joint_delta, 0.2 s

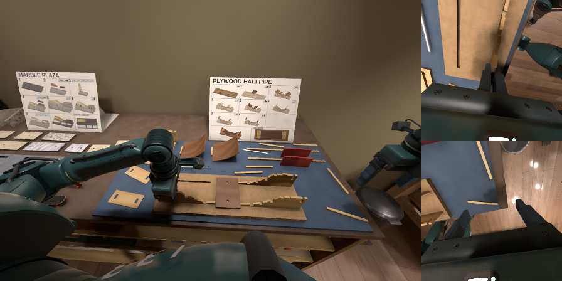R joints 101 64 -105 94 -86 85 16, 470 -378 1012, -1 -1 -100, 21 -98 1, 96. L joints 43 51 -55 132 66 -105 170, 322 195 940, 1 1 -100, -98 -20 -1, 5. Torso joints 448. Base. Head 15 41. Camera 111 21 1383, 72 19 -66, 25 -97 0

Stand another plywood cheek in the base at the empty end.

L499500500498503501499513 B500500500
